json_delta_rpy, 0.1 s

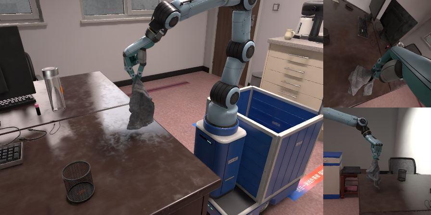R 764 -14 267, -1 -1 -100, 84 -55 0, 0, tips 17 49 148, 29 59 149, 7 57 148, -12 51 67, -26 49 61. Camera 1109 771 558, -46 -77 -45, -86 51 0

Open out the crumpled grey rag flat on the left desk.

{"arm": {"position": {"x": 0.3, "y": 7.6, "z": 0.1}, "rotation": {"roll": 0.3, "pitch": -0.2, "yaw": 4.1}}}
